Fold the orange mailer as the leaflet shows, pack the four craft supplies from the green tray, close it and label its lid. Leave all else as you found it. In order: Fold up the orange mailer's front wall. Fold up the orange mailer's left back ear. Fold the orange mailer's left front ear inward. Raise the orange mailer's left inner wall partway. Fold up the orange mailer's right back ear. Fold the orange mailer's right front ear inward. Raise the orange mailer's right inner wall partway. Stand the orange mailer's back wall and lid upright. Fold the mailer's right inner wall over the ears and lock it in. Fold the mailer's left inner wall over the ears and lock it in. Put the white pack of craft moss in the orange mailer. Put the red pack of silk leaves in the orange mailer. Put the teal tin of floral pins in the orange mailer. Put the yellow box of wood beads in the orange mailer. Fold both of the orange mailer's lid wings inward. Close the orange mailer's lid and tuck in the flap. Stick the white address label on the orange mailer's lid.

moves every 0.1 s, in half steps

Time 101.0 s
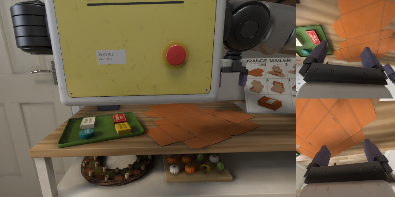C515 R586534429500600500600500501094e643498372 L509522459500600500600500501094e428487451

L500500500500500500460
L508506490499508497460
L517514474498520495460
L530526456496534492500
L543536439493548489500
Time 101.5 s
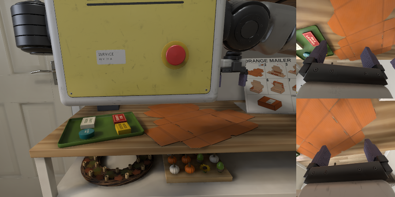C515 R586534429500600500600500501094e643498372 L513525452504600498598496483094e430490451

L550542429491556488500
L552544423492560487500
L552546423492560487500
L551546422492560487460
L550544424492560487460
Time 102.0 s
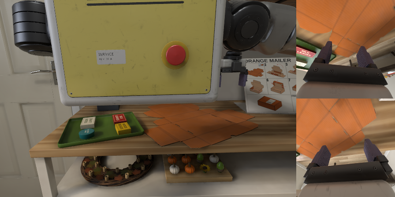C515 R586534429500600500600500501094e643498372 L527537432511598486574482436065e440501449

L549542426492558487460
L544538435493552489460
L533530448494540492460
L519516469496524494460
L508508488499510497466
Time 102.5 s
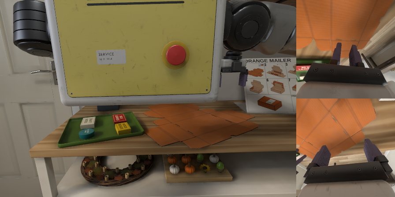C515 R586534429500600500600500501094e643498372 L536545419512597477545474415020e450509446

hold
hold
hold
hold
hold
Le497492501
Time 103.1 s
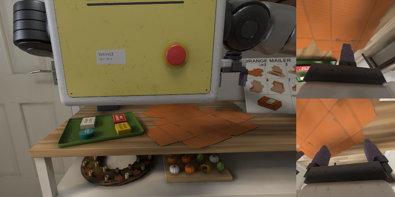C515 R586534429500600500600500501094e643498372 L536545419512597477545474415000e451509446

hold
R500502500e501490498 Le498492499
Re501488498 Le499494497
Re499484497 Le497490497
Re499484497 L500502500e497490497
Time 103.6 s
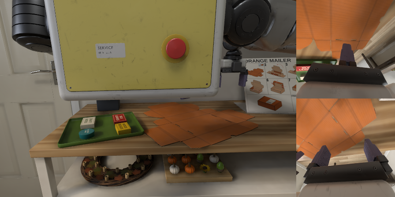C515 R586534429500600500600500501094e643496371 L536545419512597477545474415000e450507446

Re499482497 Le497490497
Re499482497 Le497490497
Re499480497 Le498486495
Re499478497 L500502500e498484495
Re499478497 Le498484495
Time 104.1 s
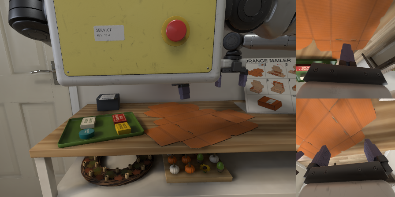C515 R586534429500600500600500501094e643490371 L536545419512597477545474415000e450504445

Re497478497 Le498484493
Re497478497 Le498482493
Re497478497 Le498480493
Re497480497 Le498482493
Re496480499 Le499482491
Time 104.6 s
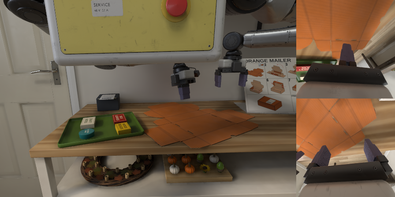C515 R586534429500600500600500501094e642485370 L536545419512597477545474415000e449499443

Re494480498 Le499482491
Re494480498 Le499478491
Re495480496 Le499478491
Re495482496 Le499480491
Re492484497 Le500480489
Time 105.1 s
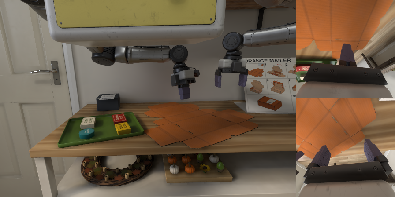C515 R586535429500600500600500501094e641480369 L536545419512597477545474415000e449494441

Re492482497 Le500478489
R500500500e492480497 Le501476490
Re492482497 Le501478490
Re492482497 Le501478490
Re491482497 Le502478488
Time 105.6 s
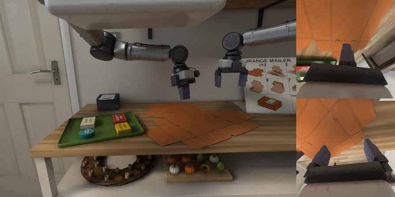C515 R586535429500600500600500501094e639475368 L536545419512597477545474415000e450488438

Re491482497 Le502478488
Re491482497 Le502478488
Re491482497 Le502478488
Re491482497 Le502476488
Re489482496 Le504476489
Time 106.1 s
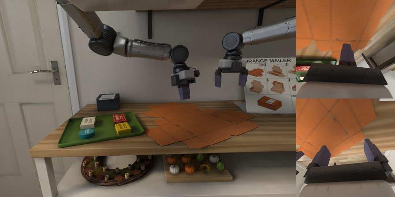C515 R586535429500600500600500501094e637470367 L536545419512597477545474415000e451482435

Re489482496 Le505478487
Re489482496 Le505478487
Re488482498 Le505476487
Re488480498 Le505476485
Re488480498 L500498500e505474485
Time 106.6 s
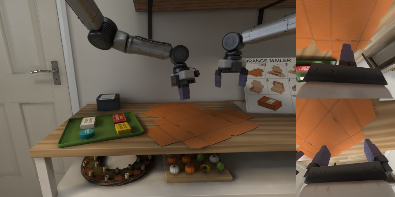C515 R586535429500600500600500501094e634466367 L536545419512597477545474415000e452476431

Re488480498 Le507476486
Re488484498 Le507478487
R500498500e490486499 Le506482489
Re492488499 Le503486491
Re494490500 L500498500e503488492
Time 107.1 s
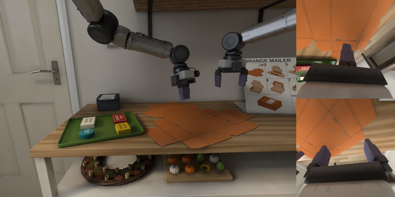C515 R586534429500600500600500501094e631462366 L536545419512597477545474415000e454471428

Re494492500 Le503488492
hold
Re496492499 Le502492494
hold
hold
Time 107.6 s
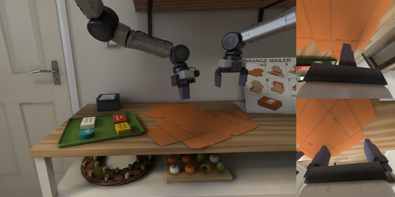C515 R586534429500600500600500501094e630460366 L536545419512597477545474415000e455469426

hold
hold
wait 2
R497498501 L497498501 B500499500
R496498501 L496498501 B500498500
R494500500 L494500500 B500497500
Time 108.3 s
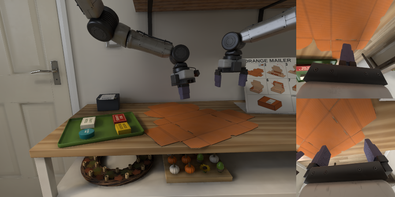C515 R586534429500600500600500501094e630460366 L536545419512597477545474415000e455469426

R492500499 L492500499 B500496500
R489500500 L489500500 B500495500
R487498502 L487500500 B500494500
R487498502 L485500499 B500493500
R485500499 L485500499 B500492500
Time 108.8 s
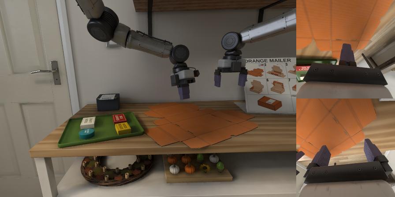C515 R586534429500600500600500501094e631462367 L535545419512597477545474415000e454469427

R484500498 L483500500 B500491500
R479500499 L481500500 B500490500
R478500501 L478500501 B500489500
R477500500 L477498500 B500488500
R477500500 L475500500 B500488500
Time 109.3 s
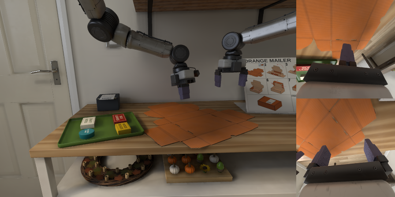C515 R586534429500600500600500501094e634465368 L536545419512597477545474415000e454469428

R473500499 L473500497 B500487500
R473500499 L473500499 B500487500
R472498501 L472500501e475492506 B500486500
R470500500 L470500502 B500485500
R468500500 L468500500 B500484500
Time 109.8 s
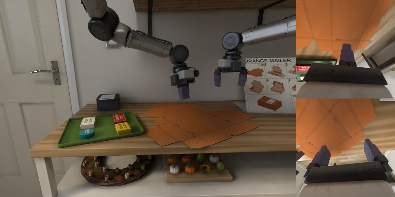C515 R586534429500600500600500501094e638469369 L535545419512597477545474415000e455468429

R468500500 L470500500 B500484500
R466500499 L468500500 B500483500
R466500501 L466500501 B500483500
R466500501 L466500499 B500483500
R466500501 L464500500 B500483500
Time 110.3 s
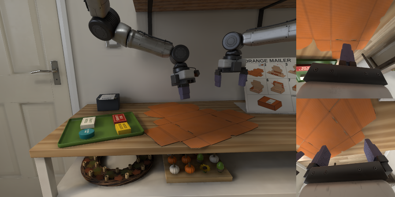C515 R586534429500600500600500501094e641474371 L536545419512597477545474415000e455467430

R465500498 L464500500 B500482500
R465500498 L465500498 B500482500
R465500498 L466500499 B500482500
R464500500 L464500500e469490504 B500482500
R466498501 L464500500 B500482500
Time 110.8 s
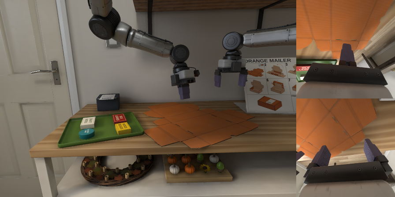C515 R586534429500600500600500501094e645479373 L535545419512597477545474415000e456466430

R466498501 L466500501 B500482500
R464500500 L464500500 B500483500
R464502500 L464500500 B500483500
R466500501 L466500499 B500483500
R466500499 L468500500 B500483500
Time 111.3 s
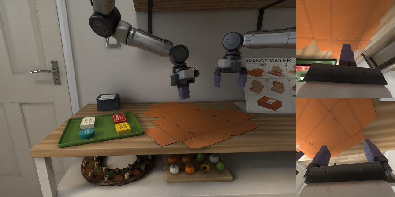C515 R586534429500600500600500501094e647484376 L535545419512597477545474415000e456464430

R468500500 L468500500 B500483500
R468500500 L466500501 B500484500
R470500500 L470500500 B500485500
R470500500 L470500500 B500485500
R470500500 L471500498 B500486500
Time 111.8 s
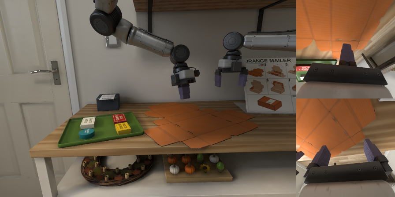C515 R586534429500600500600500501094e650487378 L536545419512597477545474415000e457463428

R473500499 L473500499 B499487500
R475500500 L475500500 B499487500
R475500498 L475500498e481490500 B500488500
R480498502 L480500502e483490500 B501488500
R478500501 L478500501e484492497 B500489500
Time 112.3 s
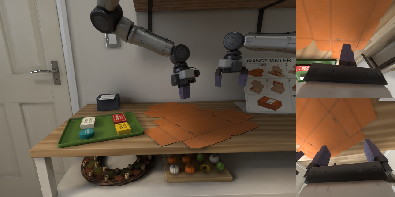C515 R586534429500600500600500501094e651490380 L536545419512597477545474415000e459461428

R481500500 L481500500e485494495 B500490500
R482500498 L484500498e486494497 B500492500
R485500501 L484500503 B500493500
R485500499 L485500499 B500493500
R490500499 L488500498 B500494500
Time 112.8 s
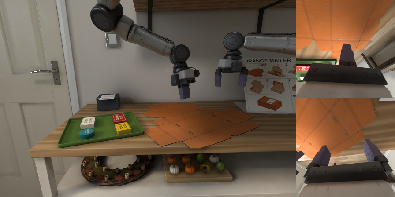C515 R586534429500600500600500501094e652491381 L536545419512597477545474415000e459460427

R491500501 L492500499 B500495500
R492500499 L492500499 B500496500
R494500500 L494500500
R497500501 B500499500
hold
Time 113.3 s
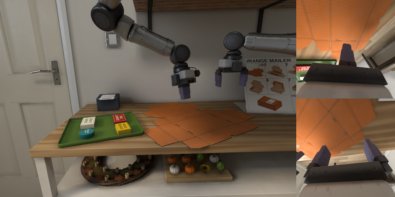C515 R586534429500600500600500501094e652492381 L536545419512597477545474415000e460459426

L497500501
hold
hold
hold
R499512485500480500460 L506504502
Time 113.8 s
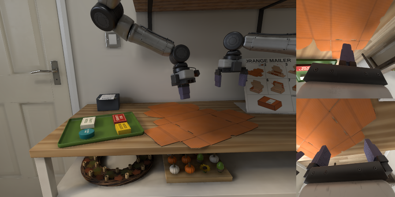C515 R586534429500600500600500502094e652492381 L536545419512597477545474415000e459459426

R500524468500460500460 L514510503498500499500
R501532456500446500460 L520514503496500499500
R502536452500442500460 L523516506496500499500
R500536451500438500460 L528520510495500496500
R500536451500438500460 L533524509495500496500
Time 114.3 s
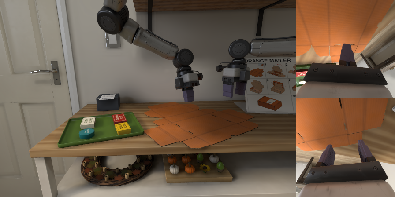C515 R586543417500600500586500551061e658489380 L542549421514595474545470416000e465462427

R500536451500438500460 L537526511495500496500
R500538451500440500460 L538528511494500498500
R500536451500440500460 L540530512494500498500
R500536451500438500462 L543530511493500495500
R500536451498438499500 L542528513493500495500
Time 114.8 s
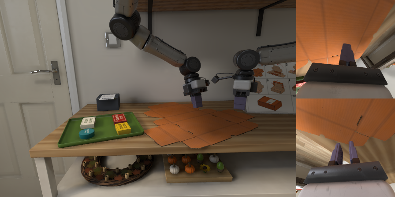C515 R586553404500600500546499589016e661487380 L552557424517593468544464417000e476468426

R500536451498440499500 L540530512495500496500
R500536451500440500500 L538528511495500496500
R500536451499440502500 L535526510494498498500
R500536451499438502500e497498514 L528520510496498499500
R499536453500440500500e495498515 L525516509497500497500
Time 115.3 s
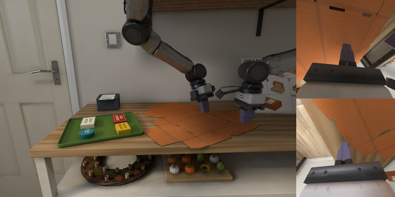C515 R586563392500600500492500600000e662487382 L561563426519591464543459419000e488473424

R498534457500444500500 L520514505
R499528461500452500500 L516512503498500499500
R500516477500472500500
R501506492500490500500 L503502503
hold
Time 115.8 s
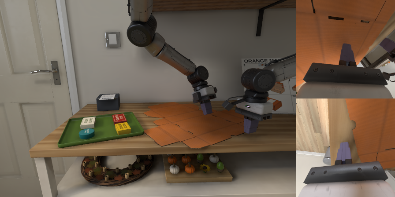C515 R586568385500600500464500593000e660487384 L564565427520591463543458420000e493475423

hold
hold
R497512508 L500514500
R493522513 L499526502
R493524513 L500528500e519508494
R495518509 L501520503
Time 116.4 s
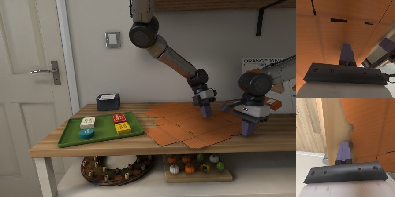C515 R585571387500600500464500593000e658488384 L564569427520591463543458420000e495477422

R497514508 L501522503
R497512508 L501524498
R495506507 L501518496
R494506511
R493506514
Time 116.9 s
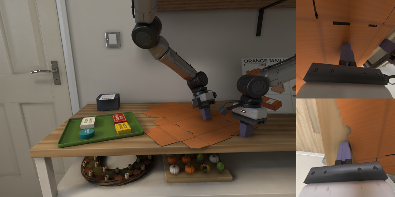C515 R585573388500600499464501593000e656488385 L564572428519591463543458420000e497477421

R492504516
hold
R493502513
hold
R494500511501500503500
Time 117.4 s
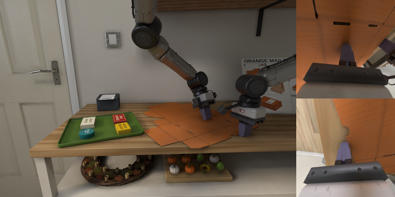C515 R584573389500600499464501593000e656489386 L564572428519591463543458420000e497477421

R494496511497500516500
R493492513492500529500
R493484514493492527500
R492476518495484520500 L502516494
R490468522498480512500
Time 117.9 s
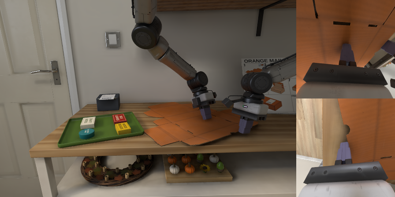C515 R584570390484598491456501590000e661485388 L564572428519591463543458420000e497477421

R489464526500482506500
R484460533503488503500
R480460540504496501500
R475464548508502494500
R471470558513504486500
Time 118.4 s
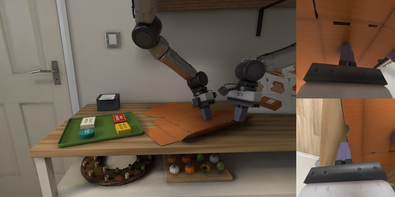C515 R581560396488599491452502588000e662482394 L564572428519591463543458420000e497477421

R468482561515504480500
R469494559515502480500
R475502548509502486500
R477506543504500495500
R479510537
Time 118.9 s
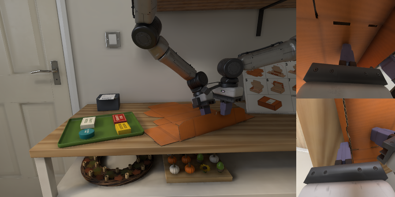C515 R574560409500600499453501588000e651484401 L564572428519591463543458420000e497477421

R482514532
R487514525
R489512519
hold
R496502505
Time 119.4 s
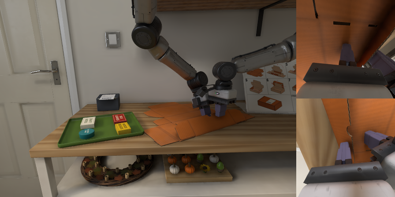C515 R572562414500600499453501588000e646485403 L564572428519591463543458420000e497477421

hold
hold
R505490493
R510480482
R518478466
